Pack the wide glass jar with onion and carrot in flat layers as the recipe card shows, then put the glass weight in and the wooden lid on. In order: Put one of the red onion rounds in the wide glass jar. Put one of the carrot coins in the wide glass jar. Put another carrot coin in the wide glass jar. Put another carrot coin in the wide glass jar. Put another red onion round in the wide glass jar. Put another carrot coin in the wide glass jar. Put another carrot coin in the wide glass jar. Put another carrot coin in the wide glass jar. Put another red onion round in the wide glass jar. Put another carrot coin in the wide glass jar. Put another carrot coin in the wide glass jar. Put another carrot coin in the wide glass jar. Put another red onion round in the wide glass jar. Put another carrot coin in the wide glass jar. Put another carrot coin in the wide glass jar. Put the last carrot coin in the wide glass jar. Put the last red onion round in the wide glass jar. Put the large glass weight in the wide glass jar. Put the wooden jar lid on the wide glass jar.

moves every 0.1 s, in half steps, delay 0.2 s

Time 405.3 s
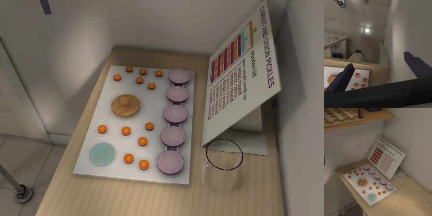C549 R406620476500600499477501597110e318586480

hold
B502498497
B508492489
B516484478
B524475467
B530468458
B535463451
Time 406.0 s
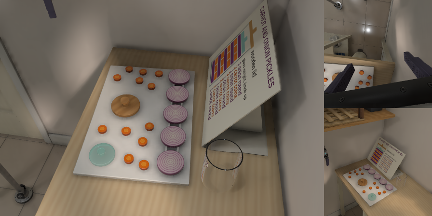C549 R418620464500600499482501598110e331586473

B538460446
B539458444
B538458445
B536461448
B533465453
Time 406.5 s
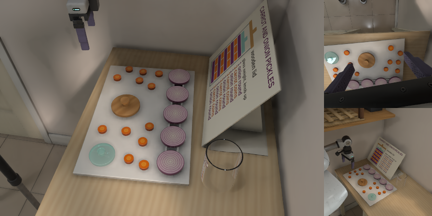C549 R451621424500600499500501600110e363586451

B528470460
B522477469
B514485479
B506494490
hold
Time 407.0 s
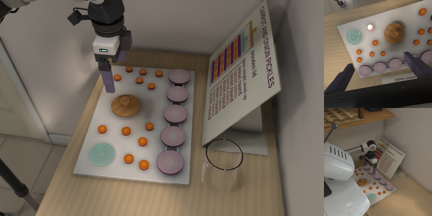C549 R474620384500600500515500599110e395586421

hold
hold
hold
E501500
E515502
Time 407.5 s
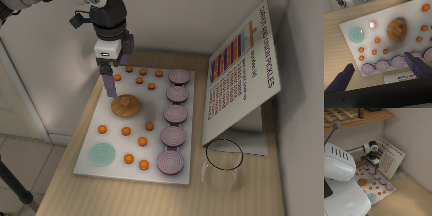C549 R474620384500600499515501599110e395586421

E542507
E577513
E608518
E629521
E635522
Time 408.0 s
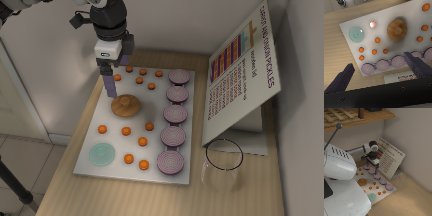C549 R474620384500600499515501599110e395586421

E624521
E599517
E562511
hold
hold
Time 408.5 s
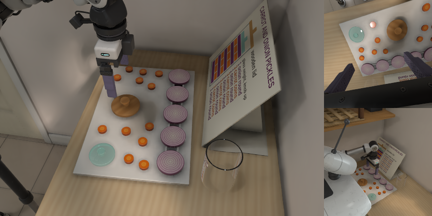C549 R474620384500600499515501599110e395586421

hold
hold
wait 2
R518512526500484500480
R539524552500466500500
R558536576500450500500
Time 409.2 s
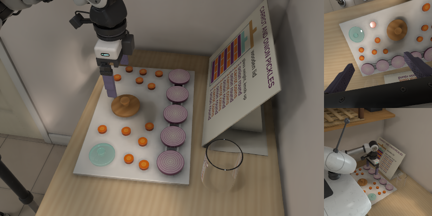C549 R474620384500600499515501599110e395586421

R568540588501440498500
R572544594501436498500
R574544597501434498500
R575544599501434498500
R575544599501434498500
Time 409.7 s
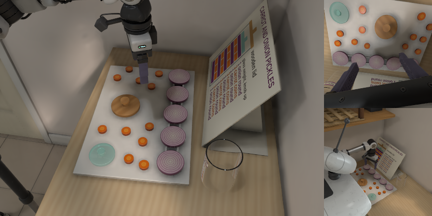C549 R489630403500600499471501596090e401589420

R575546599501436498500
R574546597503438499500
R570552589503446497500
R561556577503458497500
R545554559501476498500
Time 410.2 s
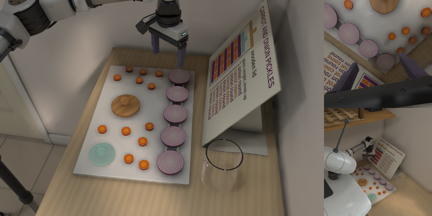C549 R507642428499600499423500564090e418594416

R529546538
R515528518
hold
hold
hold
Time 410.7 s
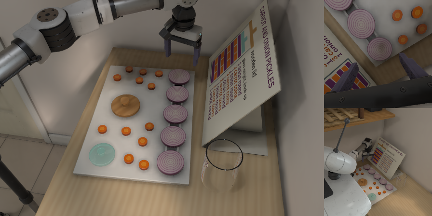C549 R517655441499600499412500548090e432601409

hold
hold
R499498502
hold
hold
hold
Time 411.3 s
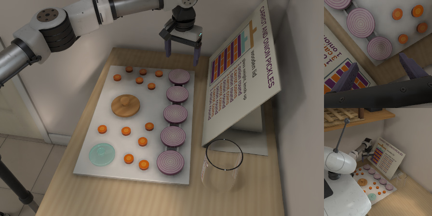C549 R517654441500600500412500548090e432601409

R496528499500494500500
R492554497500488500500
R492562499500488500500
R494550498501490498500
R496528499
R498510499500498500500
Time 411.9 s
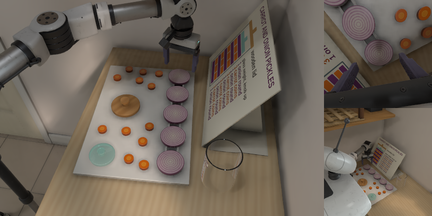C549 R515664441500600500409500542090e429606412

hold
R500500500
R500504500
R501518503
R501536503
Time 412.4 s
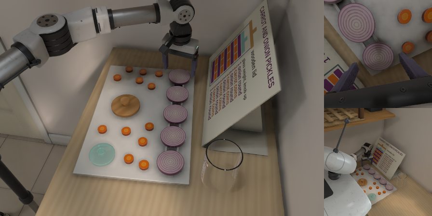C549 R515667441500600500408500540090e429607412

R502542501
R502538501
R502522501
hold
hold
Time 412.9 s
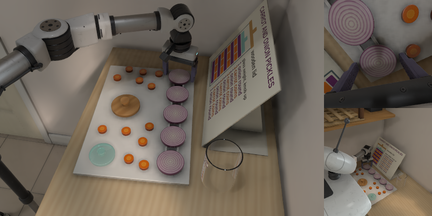C549 R515674441500600500409500540090e429611411

hold
R500500500500500500479
hold
hold
hold
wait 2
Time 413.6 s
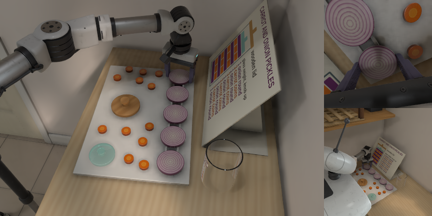C549 R515675441500600500409500540076e429611411

R500484500
R500452500
R501426490500488500500
R501420473498468499500
R504436459498450499500
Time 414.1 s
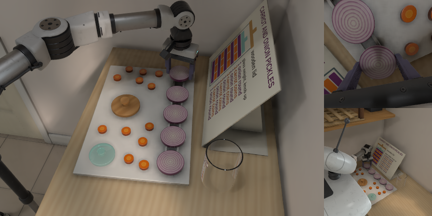C549 R516667441500600500407500538073e429607411

R507458451497440501500
R510476448497436501500
R508484448500436500500
R508486448500436500500
R508488448498434499500
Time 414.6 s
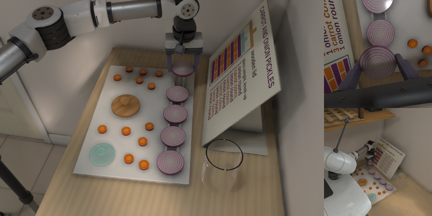C549 R518656429500600500401500486073e428600411

R509488446498434499500
R508488448498434499500
R508486448498436499500
R508486448498436499500
R509488446498434499500
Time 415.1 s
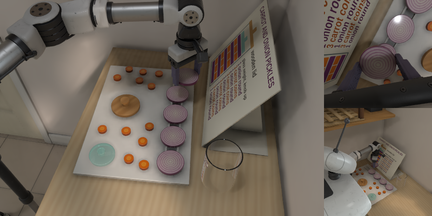C549 R520653416500600500422500438073e428598411

R508488448497434501500
R507488450497436501500
R508486448500436500500
R508488448500434500500
R508486448498434499500
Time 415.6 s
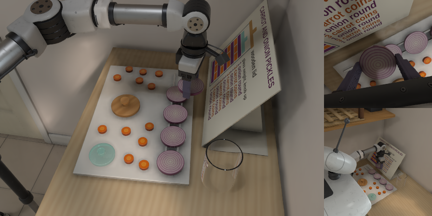C549 R522649401500600500475500403073e431594408

R508486448498434499500
R509486446500436500500
R510488448500434500500
R510488448498434499500
R509488446498436499500
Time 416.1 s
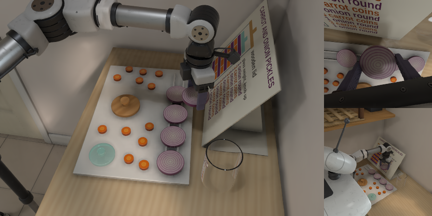C549 R525646389500600500528500404073e434590405

R508488441500436500500e519494481
R510488429499438502500e524492475
R513492416497442501500
R517496404498456499500
R518502398500476500500
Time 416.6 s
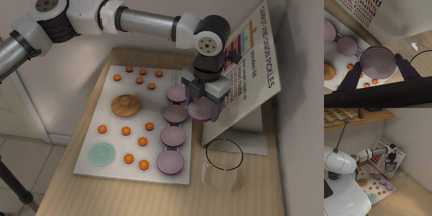C549 R527643373500600500576500435073e439587400

R516506408500492500500
R514506426
R508504454
R503502480
R499500496
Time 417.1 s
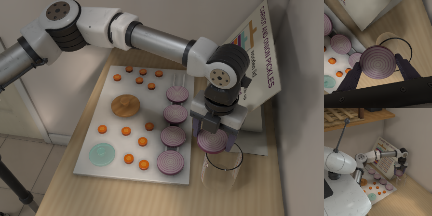C549 R532644349500600500585500448073e449586389

hold
hold
R498518506
R497536509
R497534508
R499516504
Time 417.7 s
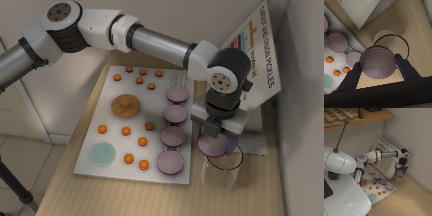C549 R531646349500600500585500448073e449588390

R499504502
hold
hold
R500500500
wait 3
R500500500500500500513
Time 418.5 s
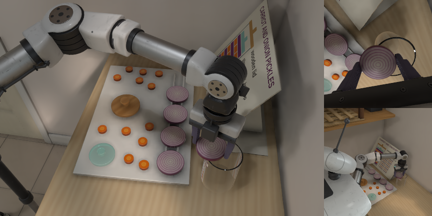C549 R531649350500600500585500448073e449588390

hold
hold
hold
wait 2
R499502502496500492500
R497502503484498473500
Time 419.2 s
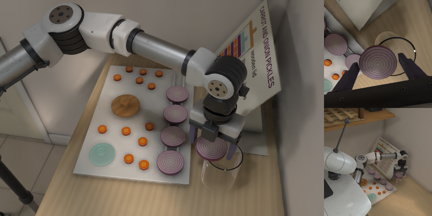C549 R531649350500600500585500448086e449588390

R494500506473498456500
R489496507466500447500
R490496503465502445500
R492494504463502442500
R492494504463500442500
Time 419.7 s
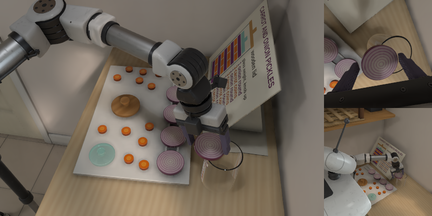C549 R530649351536591479577458453086e429595410

R492494504463500442500
R493492502463502444500
R492492504463502444500
R492492506465500445500
R494494504469500451500
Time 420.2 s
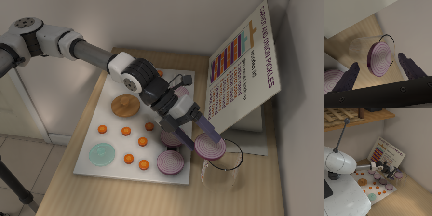C549 R528647352574550455543414474086e404621422

R496496505477500462500
R499500504488500481500
hold
R501500498500500500500
hold
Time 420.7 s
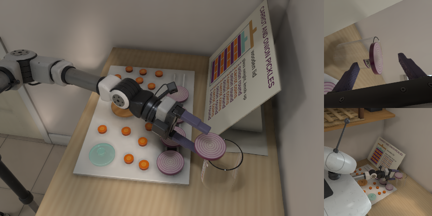C549 R527646353584520449517402489086e394640419

hold
R500500500500500500460
R500500500500500500460
R500500500500500500460
hold
R500500500500500500460
R500500500500500500460
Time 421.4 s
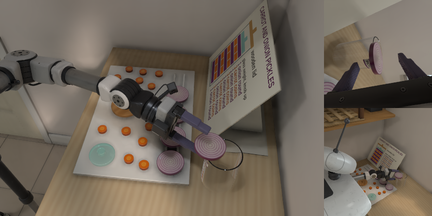C549 R527646353584521449518402489080e394640419

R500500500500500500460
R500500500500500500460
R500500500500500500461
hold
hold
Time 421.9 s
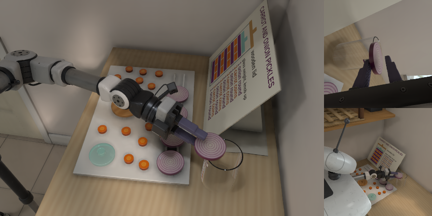C549 R527646353584521449518402489024e394640419

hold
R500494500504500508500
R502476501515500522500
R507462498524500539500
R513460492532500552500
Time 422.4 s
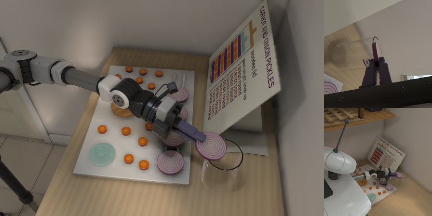C549 R527645353583525449522403488007e396635421

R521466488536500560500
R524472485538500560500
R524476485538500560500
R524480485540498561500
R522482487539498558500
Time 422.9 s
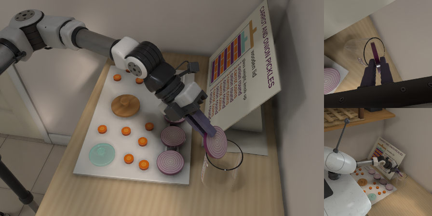C549 R531637351562569462559427464008e415604418

R519484488532500552500
R515486493524500539500
R508492496514500520500
hold
hold
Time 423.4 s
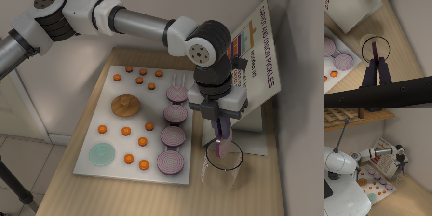C549 R536632347519598488583478449007e444583394

hold
hold
hold
R501502498
hold
hold
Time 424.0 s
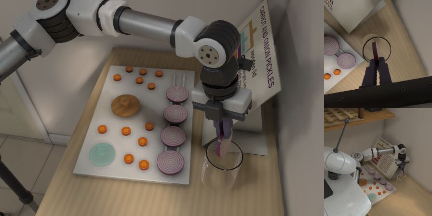C549 R536632347518598489583479449007e444583394

hold
R502524501499500497500
R504550499497500497500
R507564498497500497500
R507560498498500495500
